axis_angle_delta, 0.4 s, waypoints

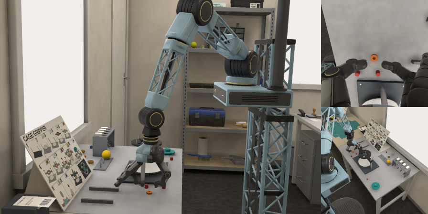R 510 453 32, 1 1 -100, 100 -7 0, 36, tips 0 -31 158, 30 125 157, 0 28 160, -30 124 157. Base. Camera 515 1873 574, -3 -99 -15, -100 2 3

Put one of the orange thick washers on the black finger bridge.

position: 0.1 0.0 -2.9; rotation: 0.79 -0.55 -0.27 0.1; gripper: 3.6; thumb: 0.0 0.1 0.0; index: 0.0 0.0 0.0; middle: 0.0 0.0 0.0; ring: 0.0 0.0 0.0
base: 0.0 0.0 0.0
